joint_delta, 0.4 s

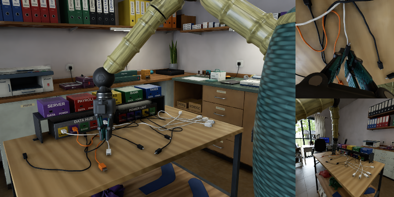R joints 131 8 24 98 -24 -41 91, 752 -54 52, -6 11 -99, -88 -48 0, 12. Torso joints 608. Base. Camera 132 565 398, 54 -81 -23, -84 -55 -2

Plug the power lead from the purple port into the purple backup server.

R473511567371465351336488 T501 B500500500
